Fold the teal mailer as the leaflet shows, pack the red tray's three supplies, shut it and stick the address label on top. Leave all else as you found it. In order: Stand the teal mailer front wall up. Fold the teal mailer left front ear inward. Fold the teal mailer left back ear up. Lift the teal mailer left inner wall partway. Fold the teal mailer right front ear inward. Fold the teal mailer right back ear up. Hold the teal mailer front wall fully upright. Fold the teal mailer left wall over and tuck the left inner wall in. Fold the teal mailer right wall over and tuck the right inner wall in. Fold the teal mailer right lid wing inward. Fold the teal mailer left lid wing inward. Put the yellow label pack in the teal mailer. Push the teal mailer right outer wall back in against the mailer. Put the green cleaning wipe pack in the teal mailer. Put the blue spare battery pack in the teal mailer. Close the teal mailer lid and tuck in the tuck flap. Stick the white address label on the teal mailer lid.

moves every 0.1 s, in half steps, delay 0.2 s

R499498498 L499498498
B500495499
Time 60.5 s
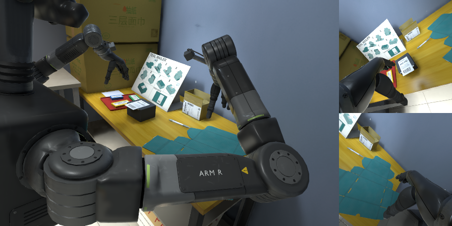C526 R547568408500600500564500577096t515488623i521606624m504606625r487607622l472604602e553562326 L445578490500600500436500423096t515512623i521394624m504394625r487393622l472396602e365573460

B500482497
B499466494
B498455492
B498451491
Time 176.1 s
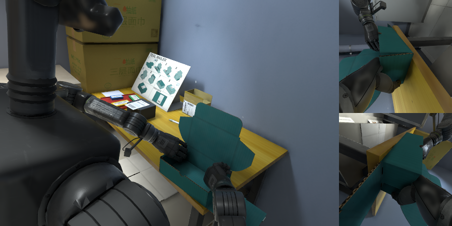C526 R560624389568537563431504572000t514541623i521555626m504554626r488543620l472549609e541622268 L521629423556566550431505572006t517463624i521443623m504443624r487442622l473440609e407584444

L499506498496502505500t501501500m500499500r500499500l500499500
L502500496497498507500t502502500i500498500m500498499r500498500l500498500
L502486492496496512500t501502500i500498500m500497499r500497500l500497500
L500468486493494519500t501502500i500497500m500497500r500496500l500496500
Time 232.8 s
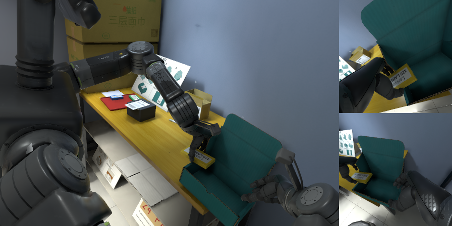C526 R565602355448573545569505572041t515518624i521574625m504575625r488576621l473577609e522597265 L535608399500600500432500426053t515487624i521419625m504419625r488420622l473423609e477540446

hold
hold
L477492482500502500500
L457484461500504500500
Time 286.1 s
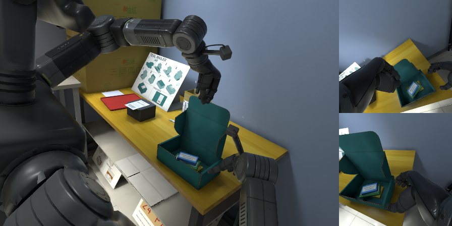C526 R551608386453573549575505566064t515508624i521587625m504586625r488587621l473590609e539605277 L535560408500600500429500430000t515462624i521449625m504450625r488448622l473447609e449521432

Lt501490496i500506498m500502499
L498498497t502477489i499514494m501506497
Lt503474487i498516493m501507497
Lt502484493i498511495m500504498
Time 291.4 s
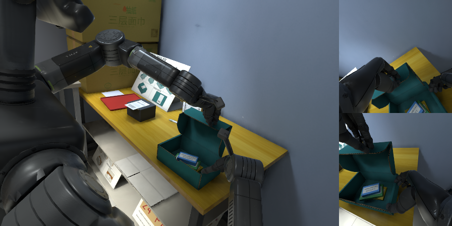C526 R548615394452572550575505565065t515507624i521588625m504586625r488587621l473590609e537610282 L546583415521595521432530433011t514467624i521442627m503439627r487440623l470438611e454532433

L512488511489500509500t501511499r501495499l501495499
L512494511489500509500r500496499
L509498511489500509500l501498500
L508500509489500509500t502498500
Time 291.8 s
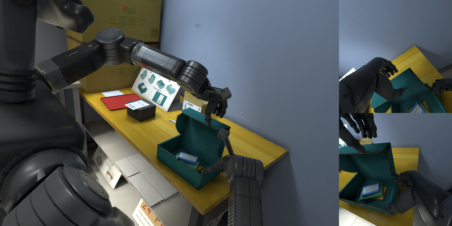C526 R548615394452572550575505566064t515507624i521586625m504586625r488587621l473590609e537610282 L549580417516598515431522431051t514489624i521423626m504423625r488424622l472422609e455531433

L507502507490500511500t502496501
L507506507490500511500t502494501
Rt484501498 L504508507489500509500t502493501
L505508508489500509500t503492500
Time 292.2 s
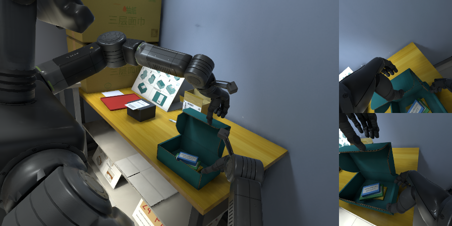C526 R548615394452572549575506566064t515507624i521586625m504586625r488587621l473590609e537610282 L550581419508599508429511430053t514491624i521423626m504423625r488422621l473420609e456533432

Rt484501499 L505510508489500512500t503492500
Rt485501499 L507512507486500516500t502493500
Rt485500499 L506512506484500515500t502493500
L501512502487500513500
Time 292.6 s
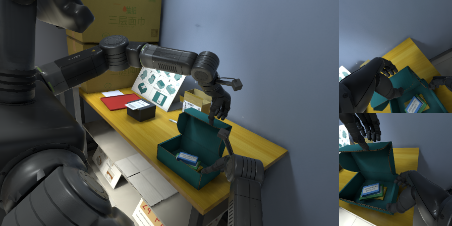C526 R548615394452572550575505566064t515507625i521586625m504586625r488587621l473590609e537610282 L551583420499600499429499430048t515486624i521423626m504423625r488422621l473420609e458535431

Rt485500498 L493516493490500511500
Rt486500498 L476522477500500500500e489494512
L462530462510500489500t502494500
Rt486499498 L449538452517500482500t502493499
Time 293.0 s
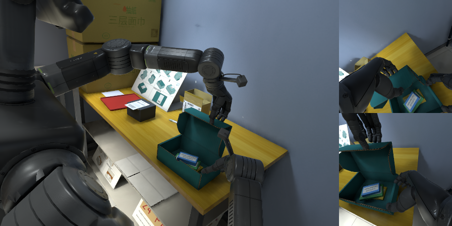C526 R548615393452572550575505566063t515508625i521586625m504586625r488587621l473590609e537610282 L551583420492599492429489430047t515485625i521423626m504423624r488422621l473420609e461538429

L445548447522500479500i500499500m500500503
Rt487498498 L446558449524500478500t502492499
L451568453522500479500m500499504e500498500
Rt487496498 L459574462521500480500t503491499
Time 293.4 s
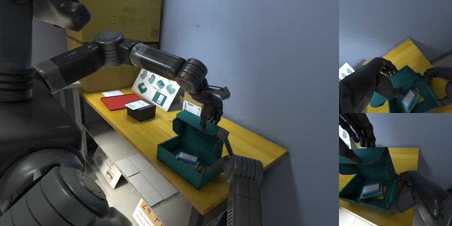C526 R548615393452572550575505566062t515509624i521586625m504586625r488587621l473590609e537610282 L540585409512599511430516431047t515486624i521424625m504423623r488422621l473420609e454532434

L469574473519500481500t503490499
Rt487495499 L485558488510500489500i501497500
Rt487494499 L499540503502500499500t503486499m501494505
L505522508t502490499i500502500m500497503r500505500l500504500
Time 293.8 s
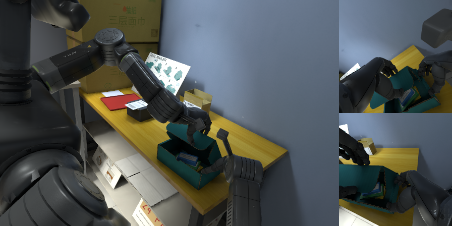C526 R548616393452572550575505565060t516511624i521586625m504586625r488587621l473590609e536610282 L533594402527593526434538435050t514490624i521423625m504427623r488422621l473420609e457532431

Rt488493499 Lt501487499i499506500m499499502r500507500l500506500
Rt498497500 Lt501485498i499508499m499502500
Rt509501501 Lt501488499i500505499l500503500
Rt510503501i497496501 L500506504t501492499i500501500m500501500
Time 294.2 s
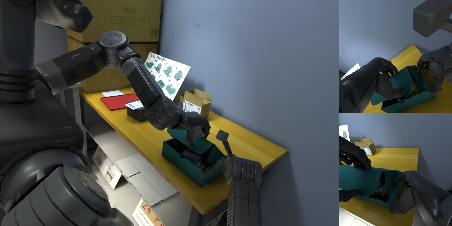C526 R548616393453573550575503566069t505504623i524589625m504586625r488587621l473590609e536611281 L534596403526593526434537435046t514487624i521426625m504425625r488428621l473426609e457533431

Ri496495501 L502502503497502499500t501494499i500499500
Rt503502500 L504500507497504499500t501495500m500500501
Ri496495500 L508504509500504500500t501496500i500498500
Ri495494500 L510508512500504500500t501497500m500499501
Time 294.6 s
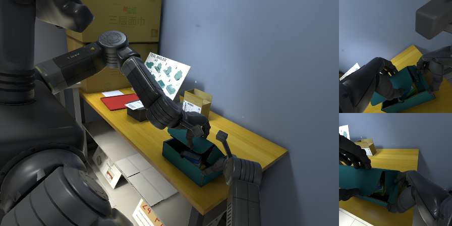C526 R548616393454573551575502566066t514506624i523589626m504586625r488587621l473590609e536611281 L534595403526593526433537435047t514487624i521426625m504425624r488429621l473427609e457533431

L510514512500506500500
Ri496493500 L512516516t500493500i500500501
Ri496492500m500500501 L514518519497504499500t500488499i500502500m500497502
L513516518497504499500t501484499i500505500m500499502
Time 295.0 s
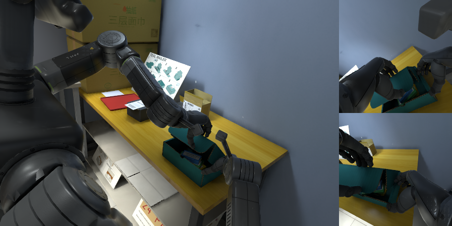C526 R548616393454573551575502566066t515507624i522589626m504587625r488587621l473590609e536611281 L536595404528593526431538438049t515491624i521425625m504428623r488429621l473427609e456533432

L507512512t502485499
Ri496492500 Lt502487499i500502499m500500501
Lt502489499m500499501
Ri496491499 Lt502491500i500499500
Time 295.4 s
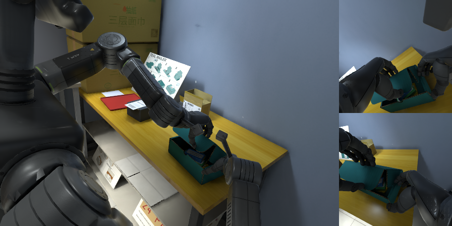C526 R548616393454573551576502566065t515507624i521588626m504587626r488587621l473590609e536611281 L538596406528593525430538439048t513489624i521427625m504427623r488429621l473427609e455534434

L502506503t502493500m500498502
L499496503t502492500e498488497
R494510499m501500500 L497484499e494484499
R497494495i497491500 L492478498498506501500e486484504
R500480493495502503500 L487478499497510502500t502495499
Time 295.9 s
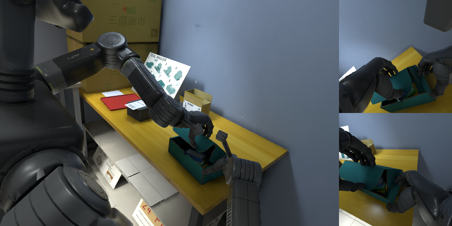C526 R548616394454573551576502566064t515507624i521587625m504586625r488587621l473590609e536611281 L538596406528593525430538439048t513489625i521426625m504426624r488429621l473427609e455534434

R507478500497510502500 L488480500498512501500t501498500i500499500
R512482511498520501500i501503501 L494484501498510501500t500498500m500500499r500493500l500494500
R515492516498524501500i503507501 L498490504498508501500t500501500i500497500m500499500
R515498516500524500500 L500492504498506501500m500498500l500495500
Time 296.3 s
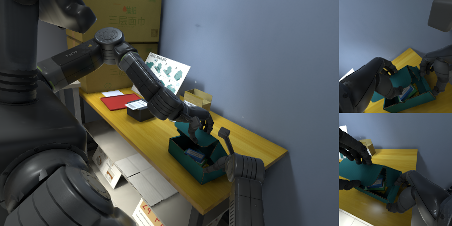C526 R550613393454573551577504563060t515507624i518579625m505586626r488587621l473590609e537609282 L536592406528593522427536443043t515483624i521425625m504424625r488429621l473427609e452531435

R511504517500516500500 L501494506498506501500t500501500
R505512516 L501496506498506501500
R502516511 L500498504
R498518504
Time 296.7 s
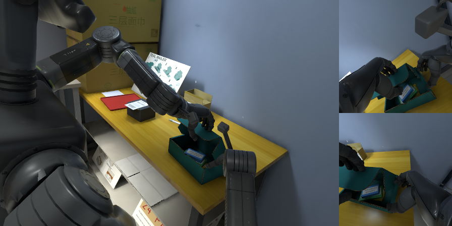C526 R553613397462573557586505551063t515507624i521586626m505586626r488587621l473590609e537611286 L537590407529594520423535446046t515483624i521423625m504423625r488422621l473421609e450530437

R497516499
R497516499 Lm499500501
hold
Rt497500500i500501499
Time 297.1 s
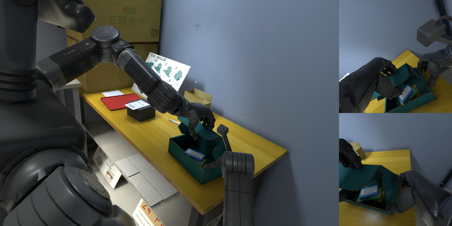C526 R554616398462573557586504551064t517507624i521586626m505586626r488587621l473590609e536612286 L537590407529594519422535447046t515484624i521423625m504422625r488422621l473420609e449530438

Rt496500500i499501499
Rt495500500
R494512501i499501500 Lm500499500
Rt494501500 L497494502495500508500
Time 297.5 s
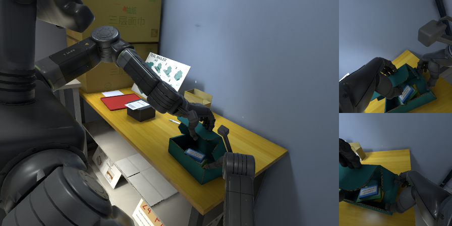C526 R554616398462572557586505551064t518507624i522586625m505586626r488587621l473590609e536612286 L537590407529594519422535447046t515484624i521423625m503423625r488422621l473420609e449530438

Rt493501500 L496482500488500519500m501499500
L502470503483500525500
Rt493501500i500501500 L511460507481500526500
Rt492501500 L521464515481500526500
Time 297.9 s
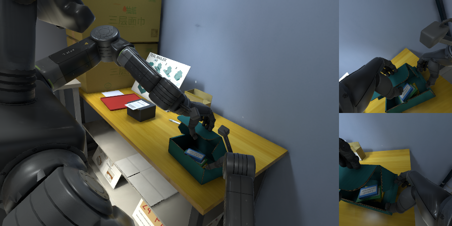C526 R554616398462572557586505551065t517506624i521586625m505586626r488587621l473590609e536612286 L537589407523596516420528446046t515484624i521423625m504422625r488422621l473420609e448529438

Rt492502500 L530476521483500525500e518500484
L531492523485500521500
Rt492502500 L527500521490500514500
Rt492502500 L516504514
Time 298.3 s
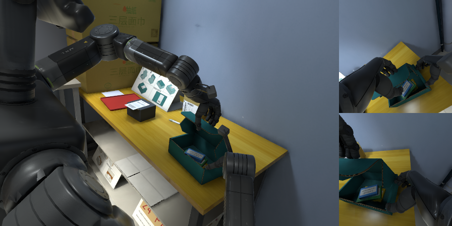C526 R554616398462572557586505551065t517506625i521587625m505586626r488587621l473590609e536612286 L540583409504600503417505444046t515484624i521423625m504422625r488422621l473420609e450528436

Rt491502499 L507500507498500501500
Ri500499500
hold
Rt490502499
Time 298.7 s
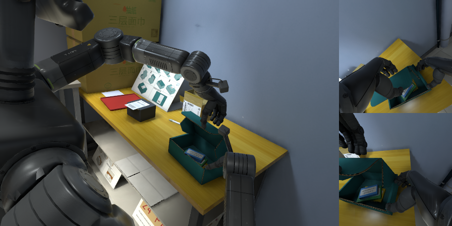C526 R554616398462572557586505551065t517507625i521587625m505586626r488587621l473590609e535611286 L544583412497600498417496444047t515484624i521423625m504422625r488422621l473420609e453531434

hold
hold
L501494509498500501500t500498500
Rt490503500i501499501 L505492516498500504500
Rt489503500 L509496518498500504500t500498500
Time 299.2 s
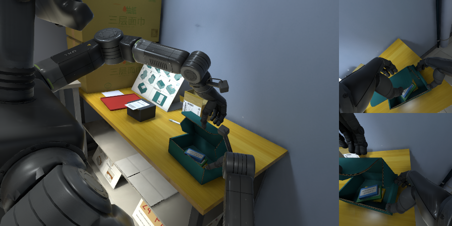C526 R554616398462572558586505550065t516506624i521587625m505586626r488587621l473590609e535612286 L544583412497600498417496444047t515484624i521423625m504422625r488422621l473420609e453531434

L511506514498500504500
Rt489503499i500499500 L505518508
L496528500
L490534495502502496500t499496500
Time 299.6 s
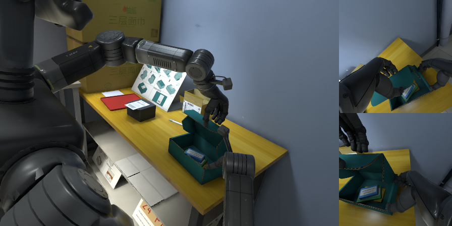C526 R554616398462572558586505550064t516507625i521587626m505586626r488587621l473590609e535612286 L546584415494600496418493444047t516485624i521423625m504422625r488422621l473420609e455532433

Ri500498500 L490540495505502492500
Rt489502499 L491546496507500489500t499491499m499495503e491506513
Ri500500499 L488550496512500485500t498488499m499493504e492504510
Rt490500499i500501500 L485552495514500482500t499485499m499489506e490502511
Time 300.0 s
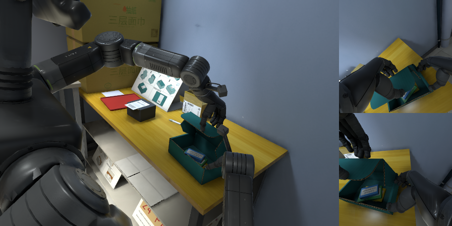C526 R553616398462572558586505551062t515509624i521586626m505586626r488587621l473590609e535612286 L545587414499600499417499444050t516491625i521423625m504429621r488422621l473420609e454534435

L486548497516500476500t499479499m500484508
Rt499498500 L483540492516500476500t500490499
R497510502497500499500t507498501i498503500 L479520485515500474500m500501499
Rt509498501i498505500 L481514488512500481500t501499500m500504498
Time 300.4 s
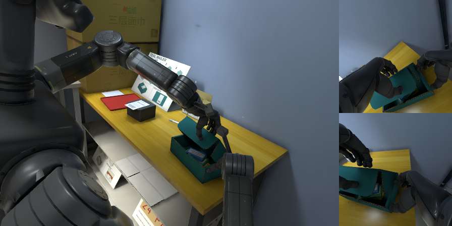C526 R554616398463572558586504551060t506509624i522583625m505586626r488587621l473590609e535613286 L542597412516598512419520445044t514479624i521423625m504418627r488422621l473420609e451534438

R496510500 L488510496t501500500
Rt506499500i497506500 L497502499502500496500t501501500i500501500
Rt506499500i497506500 L498500501t501502501
Rt507499500i497507500 Lt502503501m500501500
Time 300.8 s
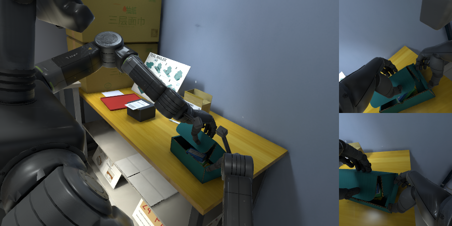C526 R554616398463573558586503551062t510508624i522583625m505586626r488587621l473590609e535613286 L540599411524596517421529446042t514479624i521422625m504422625r488422621l473420609e451535438

R498498501500500500500t507498500 L498498501
Rt503499500i497507499 Lt502502500
Rt499500500i498506499 Lt502502500
Rt498501500
